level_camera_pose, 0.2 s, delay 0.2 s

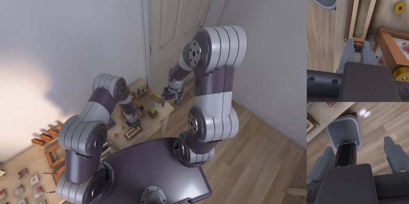R 105 603 382, 0 100 0, 96 0 28, 94. L -130 810 313, 0 100 0, -67 0 74, 16. Base. Camera 903, 0 85 53, 100 0 0
R526651345500600500596500528094 L468702328500600500433500574016 B500500500

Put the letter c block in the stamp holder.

L467707328500600500434500575010
